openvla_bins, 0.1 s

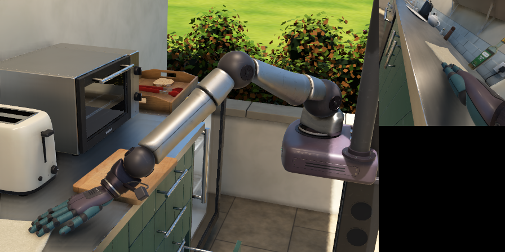R -267 272 1152, -28 94 21, -83 -13 -54, 31, tips 55 104 75, 27 144 96, 5 155 100, -18 145 96, -39 121 88. Camera 1535, 3 -94 -35

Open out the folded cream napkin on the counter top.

129 124 137 130 119 123 45 128 128 128 128 128 128 128 128 128 128 128 128 128 128 128
